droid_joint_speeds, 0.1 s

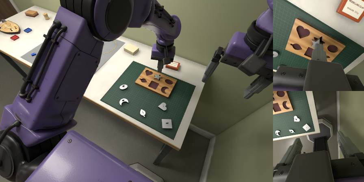R joints 170 2 33 99 18 -87 60, 420 -57 279, 0 0 -100, 0 -100 0, 94. L joints 135 -7 5 82 19 -63 43, 577 173 74, 0 0 -100, 33 -95 0, 0. Torso joints 641. Camera 113 36 564, 49 28 -82, 50 -87 0

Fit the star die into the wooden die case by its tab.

[-0.01, -0.01, 0.00, -0.01, 0.00, 0.00, 0.00, 0.00, -0.01, 0.00, 0.00, -0.02, 0.00, -0.01, 0.00, 1.00, 0.000]
